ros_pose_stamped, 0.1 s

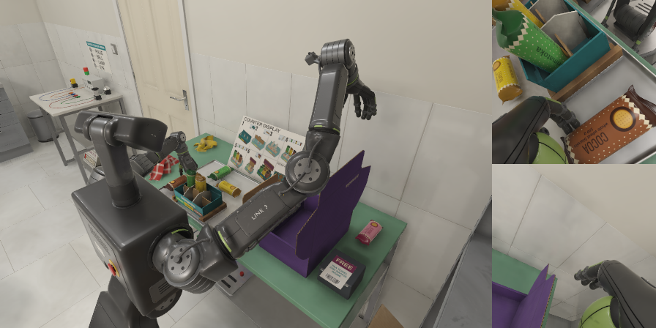R 601 -258 1381, 0 0 -100, 98 -19 0, 96, tips 15 -12 123, 21 106 124, 4 106 125, -13 107 122, -28 104 102. L 500 518 856, 0 33 -94, -1 94 33, 53, tips 15 -11 125, 23 -79 125, 7 -78 126, -10 -40 66, -21 -40 59. Base. Camera -162 -596 1732, 60 60 -54, 70 -72 -2
right_pose: {position: {x: 0.6015, y: -0.2576, z: 1.3810}, orientation: {x: 0.772, y: 0.636, z: 0.001, w: 0.001}}
right_gripper: {position: 0.0960}
right_thumb: {thumb_x: 0.0150, thumb_y: -0.0120, thumb_z: 0.1231}
right_index: {index_x: 0.0211, index_y: 0.1056, index_z: 0.1242}
right_middle: {middle_x: 0.0040, middle_y: 0.1063, middle_z: 0.1253}
right_ring: {ring_x: -0.0125, ring_y: 0.1067, ring_z: 0.1216}
right_little: {little_x: -0.0281, little_y: 0.1044, little_z: 0.1022}
left_pose: {position: {x: 0.4995, y: 0.5176, z: 0.8560}, orientation: {x: -0.004, y: 0.986, z: 0.167, w: 0.002}}
left_gripper: {position: 0.0526}
left_thumb: {thumb_x: 0.0150, thumb_y: -0.0111, thumb_z: 0.1245}
left_index: {index_x: 0.0234, index_y: -0.0793, index_z: 0.1254}
left_middle: {middle_x: 0.0067, middle_y: -0.0781, middle_z: 0.1256}
left_ring: {ring_x: -0.0102, ring_y: -0.0404, ring_z: 0.0660}
left_little: {little_x: -0.0212, little_y: -0.0396, little_z: 0.0592}
base: {forward: 0.0000, left: 0.0000, turn_left: 0.000}

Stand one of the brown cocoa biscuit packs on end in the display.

right_pose: {position: {x: 0.6013, y: -0.2575, z: 1.3811}, orientation: {x: 0.772, y: 0.636, z: 0.001, w: 0.001}}
right_thumb: {thumb_x: 0.0149, thumb_y: -0.0120, thumb_z: 0.1231}
left_pose: {position: {x: 0.4989, y: 0.5178, z: 0.8562}, orientation: {x: -0.004, y: 0.986, z: 0.167, w: 0.002}}
left_gripper: {position: 0.0346}
left_thumb: {thumb_x: 0.0170, thumb_y: -0.0421, thumb_z: 0.1185}
left_index: {index_x: 0.0224, index_y: -0.0653, index_z: 0.1234}
left_middle: {middle_x: 0.0057, middle_y: -0.0661, middle_z: 0.1216}
left_ring: {ring_x: -0.0102, ring_y: -0.0404, ring_z: 0.0631}
left_little: {little_x: -0.0212, little_y: -0.0396, little_z: 0.0572}
base: {forward: 0.0000, left: -0.0001, turn_left: 0.000}
